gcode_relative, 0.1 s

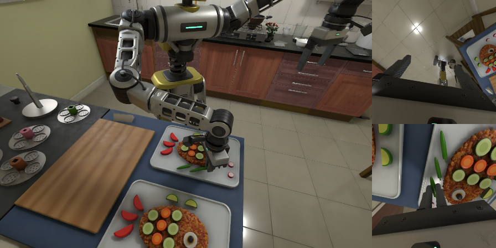R 527 -123 853, -1 0 -100, -98 19 1, 10. L 439 322 1122, 0 0 -100, 0 -100 0, 110. Base. Camera 776 -356 1357, -65 34 -68, 42 90 5

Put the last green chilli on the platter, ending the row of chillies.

T1 G91 G1 X0.7 Y0.3 Z-7.3 A0.0 B-0.1 C0.3 S8.8
